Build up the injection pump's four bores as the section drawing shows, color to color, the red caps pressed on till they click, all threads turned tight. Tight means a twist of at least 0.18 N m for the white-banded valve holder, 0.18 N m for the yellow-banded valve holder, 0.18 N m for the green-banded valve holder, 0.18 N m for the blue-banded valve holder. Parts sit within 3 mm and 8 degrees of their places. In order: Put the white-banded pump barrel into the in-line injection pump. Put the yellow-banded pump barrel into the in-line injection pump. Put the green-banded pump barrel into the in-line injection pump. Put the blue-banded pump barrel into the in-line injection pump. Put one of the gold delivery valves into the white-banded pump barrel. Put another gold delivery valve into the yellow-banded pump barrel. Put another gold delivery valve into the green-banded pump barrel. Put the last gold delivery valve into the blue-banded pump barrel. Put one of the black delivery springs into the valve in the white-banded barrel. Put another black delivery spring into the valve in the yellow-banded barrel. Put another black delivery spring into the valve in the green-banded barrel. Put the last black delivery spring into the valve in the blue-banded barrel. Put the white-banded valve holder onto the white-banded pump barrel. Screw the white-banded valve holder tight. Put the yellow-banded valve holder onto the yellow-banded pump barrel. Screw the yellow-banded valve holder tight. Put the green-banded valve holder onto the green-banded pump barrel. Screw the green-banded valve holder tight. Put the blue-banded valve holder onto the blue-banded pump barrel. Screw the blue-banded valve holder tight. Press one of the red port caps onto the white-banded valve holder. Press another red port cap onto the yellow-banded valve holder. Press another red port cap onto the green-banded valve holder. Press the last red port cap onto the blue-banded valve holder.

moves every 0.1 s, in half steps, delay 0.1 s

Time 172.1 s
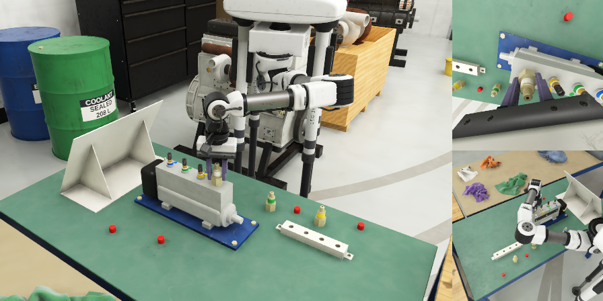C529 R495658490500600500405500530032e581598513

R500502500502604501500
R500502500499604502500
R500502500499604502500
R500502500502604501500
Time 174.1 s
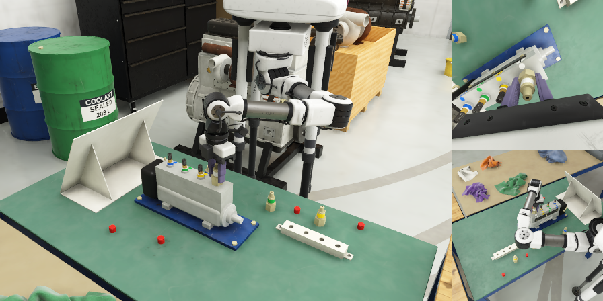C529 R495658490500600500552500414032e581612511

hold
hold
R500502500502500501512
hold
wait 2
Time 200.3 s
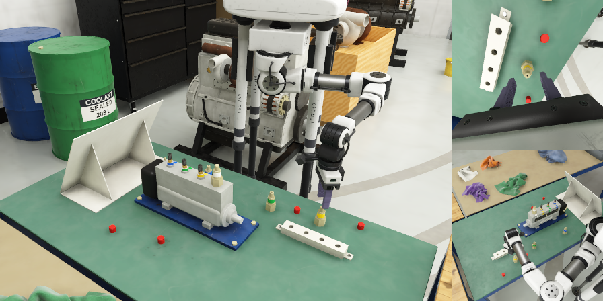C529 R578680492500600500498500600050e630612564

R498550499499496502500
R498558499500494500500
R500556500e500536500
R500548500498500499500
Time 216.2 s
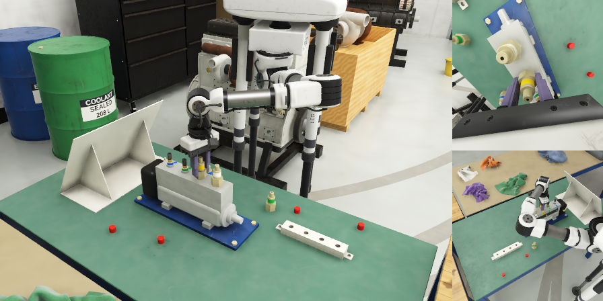C529 R483658498500600500414500449032e571597509

R502500501500604500500e500522496
R502500501500604500500
R502500501500606500500
R502500501499606502500
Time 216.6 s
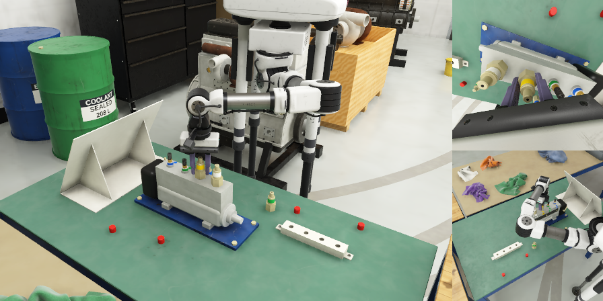C529 R482658498500600500403500525032e571601508

R502500501499604502500
R502500501500604500500e499520497
R502500501500604500500
R502500501500604500500
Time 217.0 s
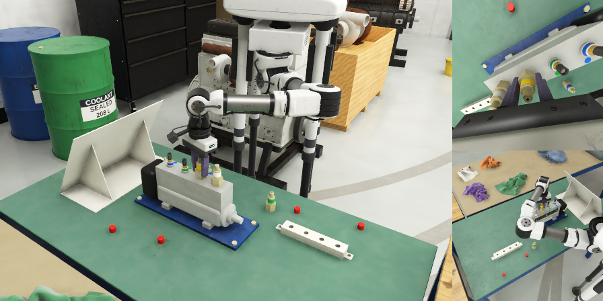C529 R482658498500600500449500586032e571604508

R504500502500604500500
R502500501500604500500
R502500501500604500500
R502500501500604500500
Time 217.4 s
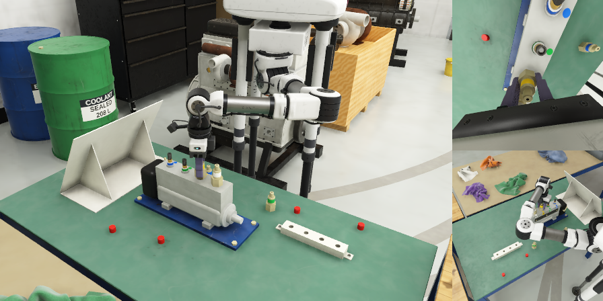C529 R482658498500600500525500597032e571607508

R503500499500604500500e503518499
R503500499500604500500
R503500499500604500500
R503500499500604500500
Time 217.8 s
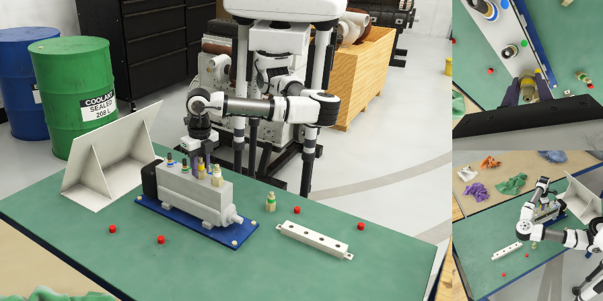C529 R482658498500600500586500551032e571609507

R503500499500604500500
R503500499500604500500
R502500501500604500500
R502500501500604500500
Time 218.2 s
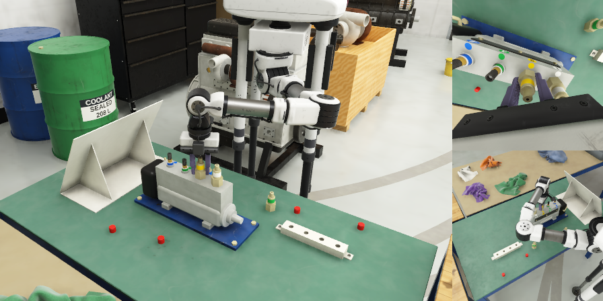C529 R483658498500600500597500475032e571611507

R502500501500606500500e498514499
R502500501500606500500
R502500501502598501500
R502500501502560501500
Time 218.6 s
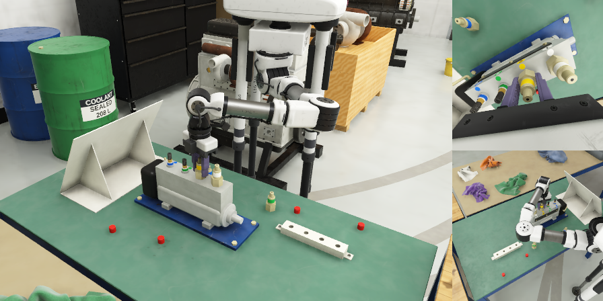C529 R483659498500600500551500414032e571613507

hold
R502500501500504500500
hold
hold
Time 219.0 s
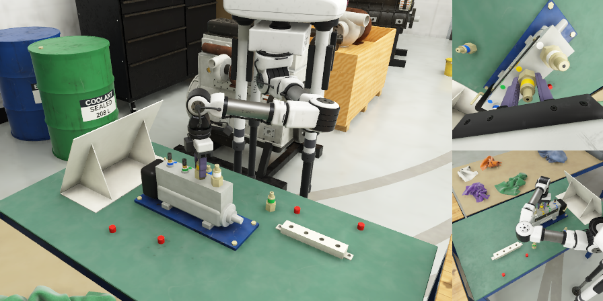C529 R483659498500600500534500406032e571613507

R500500500500500500500
hold
hold
hold
R500500500500500500512
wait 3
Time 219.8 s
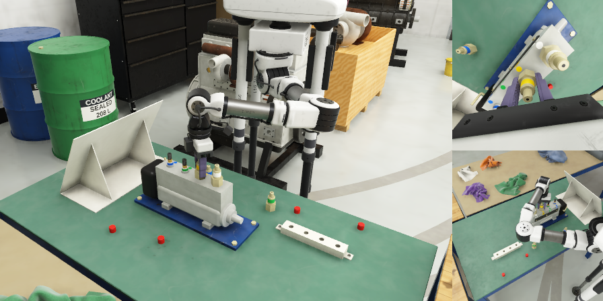C529 R483659498500600500534500406038e571613507

hold
hold
R500500500500496500500
R500500500500462500500
R502500501500420500500
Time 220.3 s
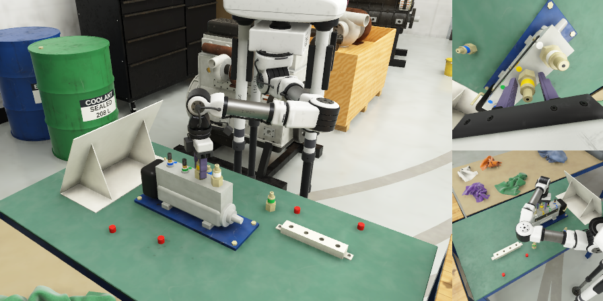C529 R483659498500600500538500408044e571613507

R502500501500398500500
R500500500500394500500
R500500500500394500500
R500500500500392500500
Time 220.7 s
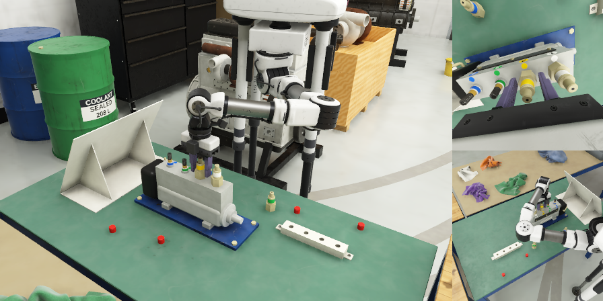C529 R483659498500600499591500458044e571610507

R500500500502392501500e502496501
R500500500502394501500
R500500500500394500500
R500500500501394498500
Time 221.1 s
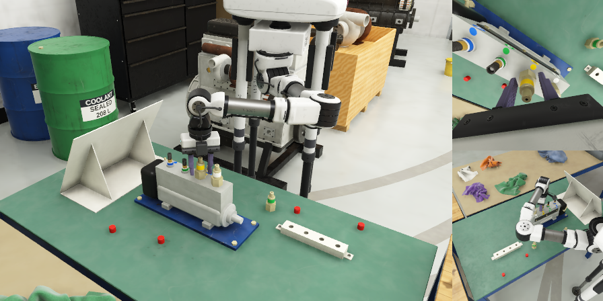C529 R483659498500600500593500537044e571609508

R500500500501394498500
R500500500500392500500e502496501
R500500500500392500500
R500500500500394500500
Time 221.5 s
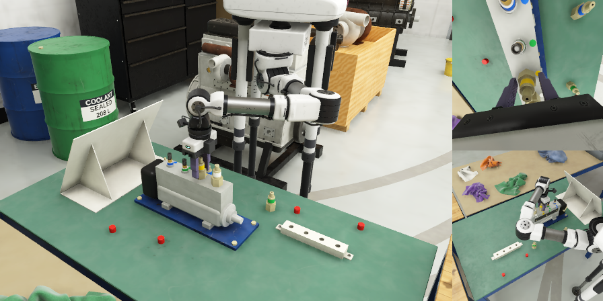C529 R483659498500600500537500593044e571607508

R500498500500394500500
R500500500500394500500
R500500500500394500500
R501500498501394498500
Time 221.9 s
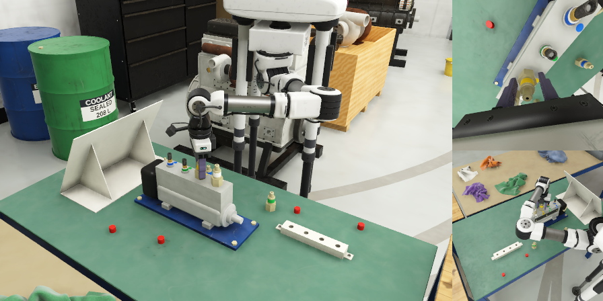C529 R483659498500600500459500591044e572603508

R500500500501392498500
R500500500500392500500e499488502
R500500500500394500500
R500500500500394500500
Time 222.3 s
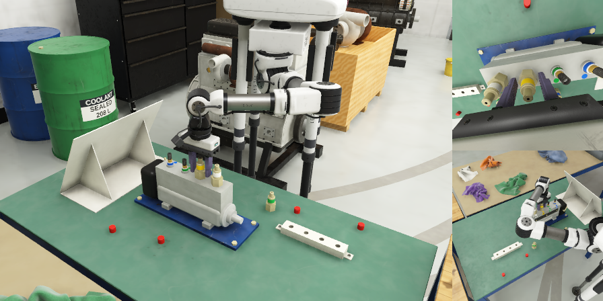C529 R483659498500600500406500534044e572600509

R500500500500394500500
R500498500500394500500
R500500500501392498500
R500500500501396498500e497484503
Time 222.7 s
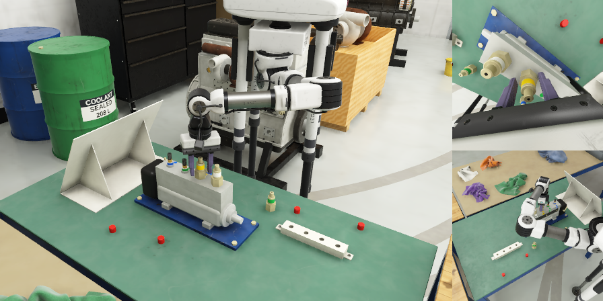C529 R483659498500600500410500456044e571595510

R500500500500430500500
R500500500500472500500
hold
R500500500500500500460
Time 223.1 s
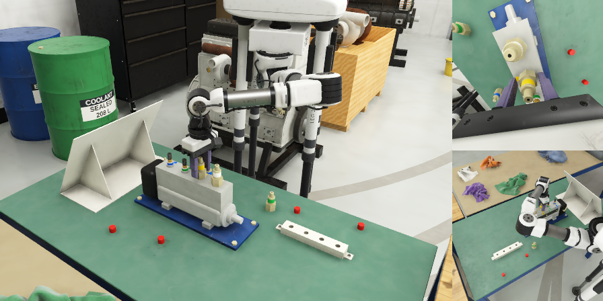C529 R483659498500600500437500423044e571594510

R500500500500500500460
R500500500500500500460
hold
hold
R500500500500500500467
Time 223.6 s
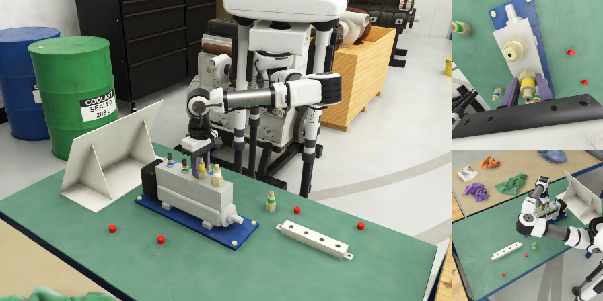C529 R483659498500600500437500423032e571594510

R502500501500504500500
R502500501500538500500
R502500501500578500500
R502500501500600500500
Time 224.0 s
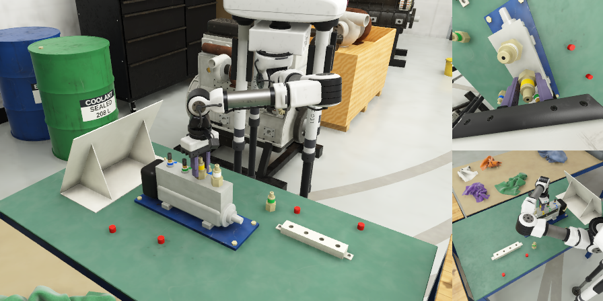C529 R483659498500600500417500444032e571595510

R502500501500608500500
R502500501500608500500
R502500501500608500500
R502500501500608500500e500526496
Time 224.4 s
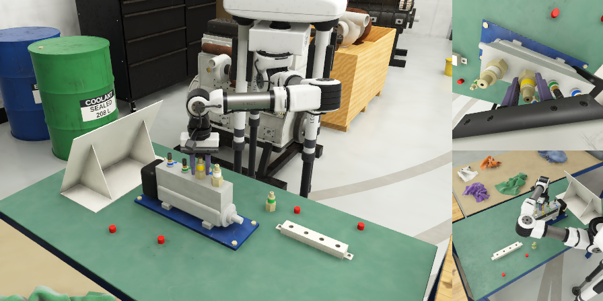C529 R482659498500600500402500520032e571599509

R502500501499608502500
R502500501499608502500
R502500501500608500500
R502500501500608500500
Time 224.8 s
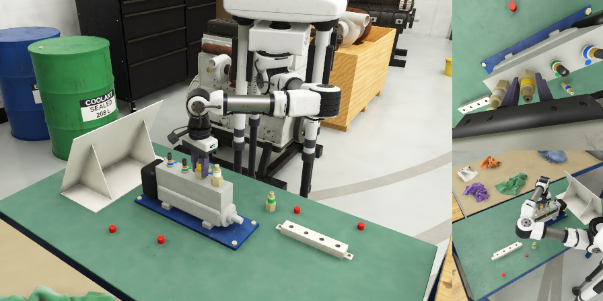C529 R482659498500600500447500585032e571603508

R504500502500608500500
R504500502500608500500
R504500502500608500500
R502500501500608500500e501520498
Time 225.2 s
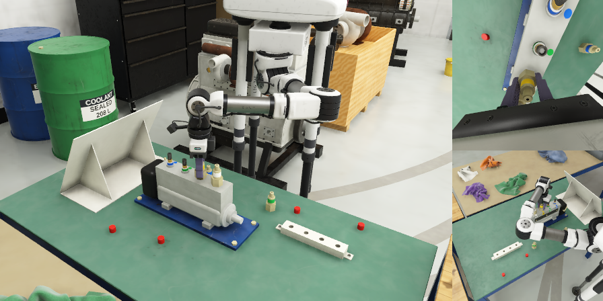C529 R482659498500600499524501597032e571606508

R503500499500608500500
R503500499500608500500
R503500499500608500500
R503500499500608500500
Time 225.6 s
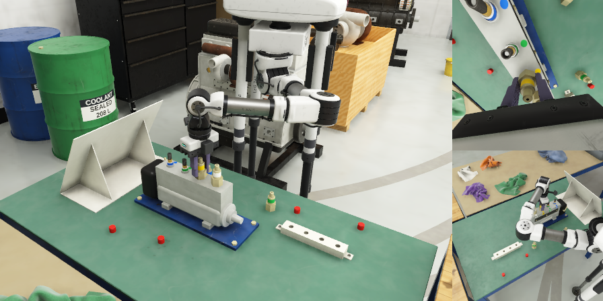C529 R482659498500600500587500550032e571609508

R503500499500608500500
R503500499500608500500
R503500499500608500500
R503500499500608500500e498514499
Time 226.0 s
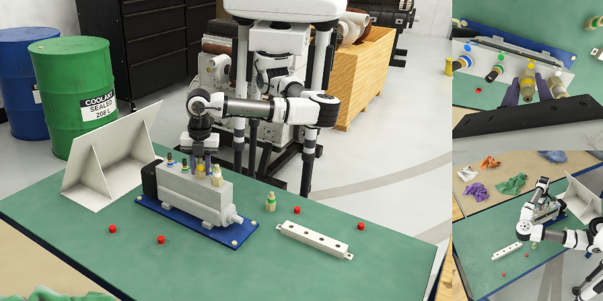C529 R483659498500600500596500472032e571610507

R503500499500608500500
R502500501500608500500
R502500501502604501500
R500500500502572501500
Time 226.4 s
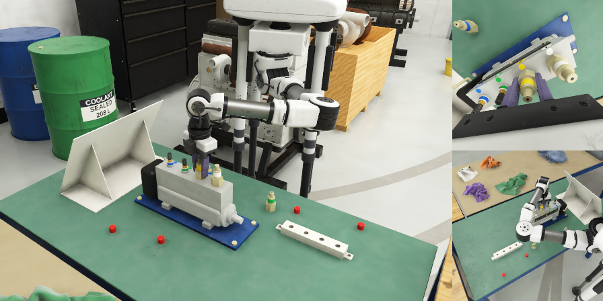C529 R483659498500600500547500412032e571613507

R500500500500530500500
hold
hold
R502500501500500500512
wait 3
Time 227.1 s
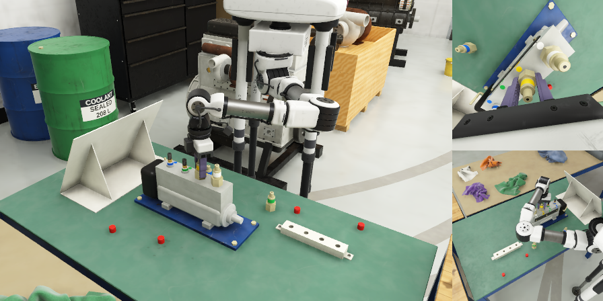C529 R483659498500600500536500407032e571613507

hold
hold
R498500499500484500500
R498500499500442500500
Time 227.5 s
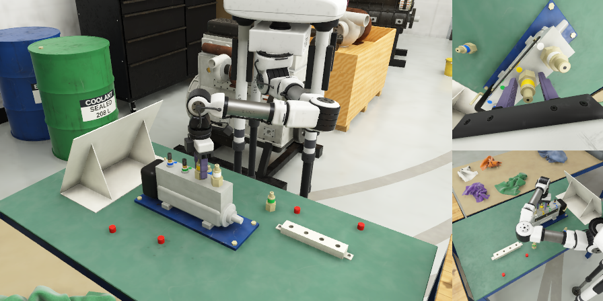C529 R483659498500600500537500407044e571613507

R500500500500408500500
R502500501500396500500e500502500
R500500500500394500500
R500500500500392500500
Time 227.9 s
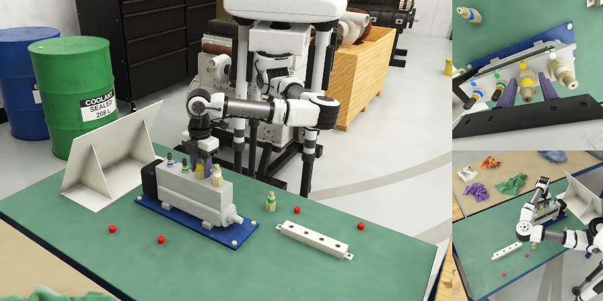C529 R483659498500600500587500450044e571612507

R500500500500392500500
R500500500500394500500
R500500500500394500500
R500500500500394500500
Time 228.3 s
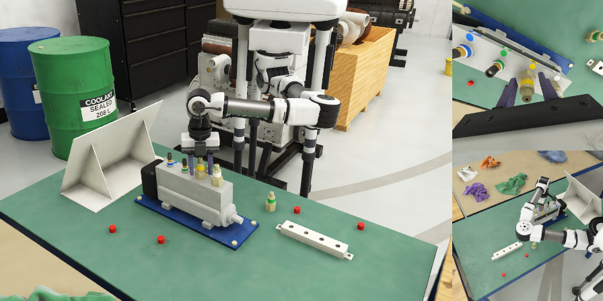C529 R483659498500600500596500528044e571610507

R500500500500394500500
R500500500500392500500
R500500500500392500500
R500500500500394500500
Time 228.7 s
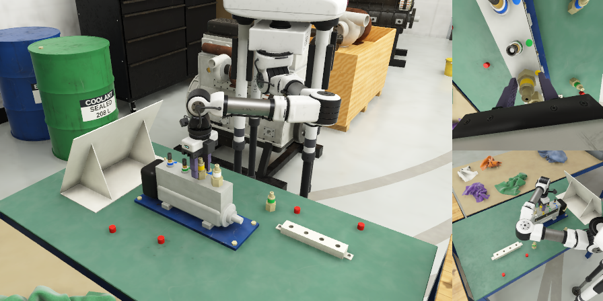C529 R483659498500600500546500589044e571607508

R501500498500394500500
R501500498500394500500
R500500500500394500500
R500500500500394500500e504494502
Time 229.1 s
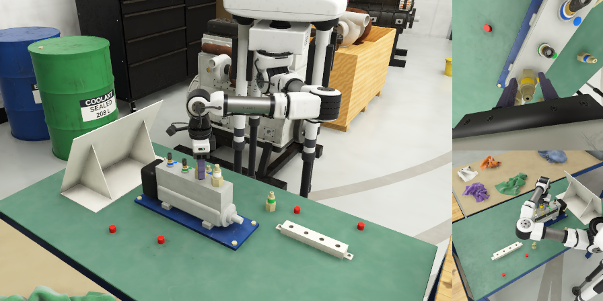C529 R483659498500600500468500595044e571604508

R500498500500392500500
R500500500500392500500
R500500500500394500500
R500500500500394500500
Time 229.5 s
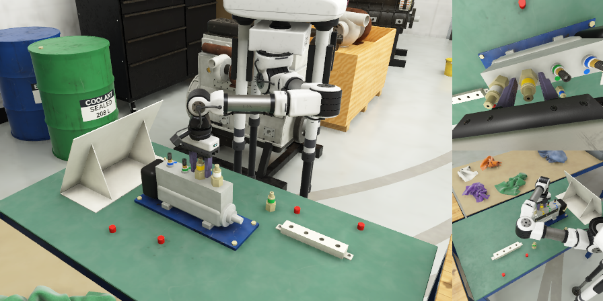C529 R483659498500600500409500542044e572601509

R500500500500394500500
R500500500500394500500
R500500500500394500500
R500500500500392500500e497486503
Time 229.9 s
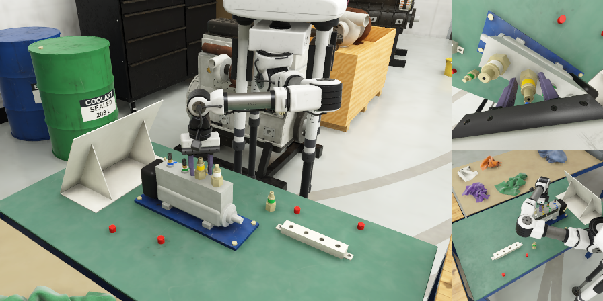C529 R483659498500600500407500464044e571596509

R500498500501410498500
R500498500500452500500
R500500500500486500500
hold
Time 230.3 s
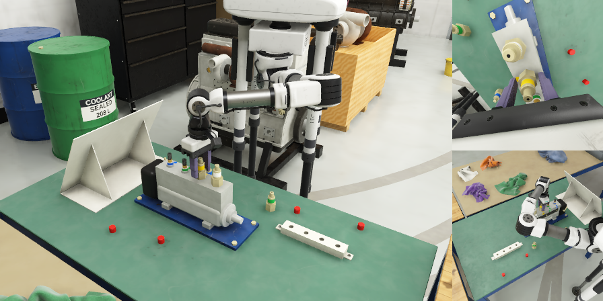C529 R483659498500600500437500423044e571595510

R500500500500500500460
R500500500500500500460
R500500500500500500460
hold
hold
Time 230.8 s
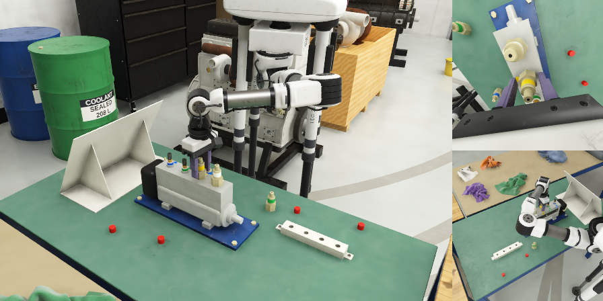C529 R483659498500600500437500422037e571595510

R499500502500500500468
hold
hold
R499500502500518500500
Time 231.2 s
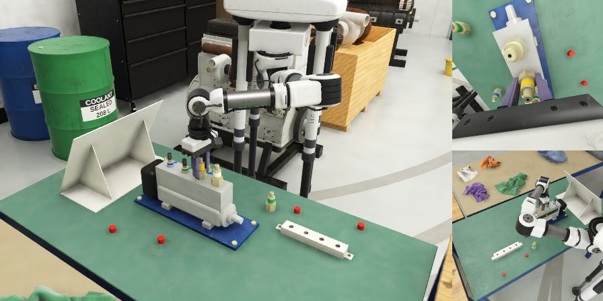C529 R483659498500600499437500422032e571595510

R499500502502558501500
R501500503500592500500
R501500503500606500500
R501500503500610500500
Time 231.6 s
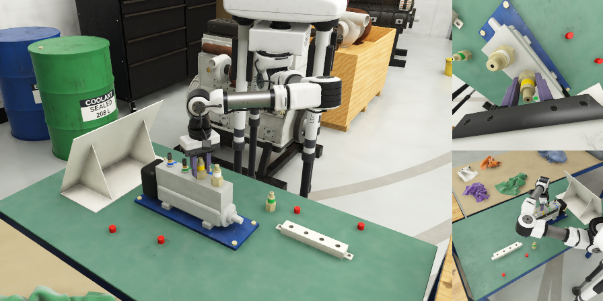C529 R483659498500600500405500470032e571597509

R501500503500610500500
R501500503500608500500e500526496
R501500503500608500500
R503500503500608500500
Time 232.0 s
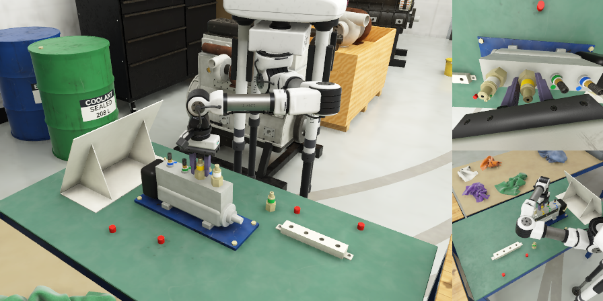C529 R482659498500600500412500548032e571602508

R503500503500608500500
R504500502502608501500
R504500502502608501500
R504500502500608500500
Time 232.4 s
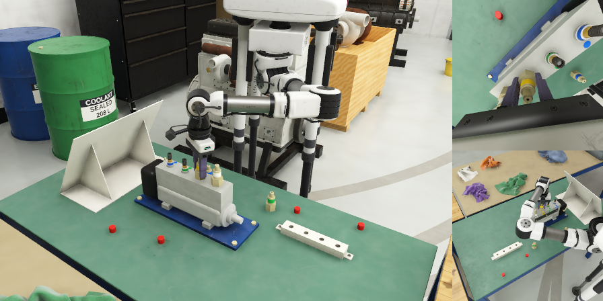C529 R482659498500600500474500597032e571605508

R504500502500610500500
R504500502500610500500e501520498
R504500500500608500500
R504500500500608500500
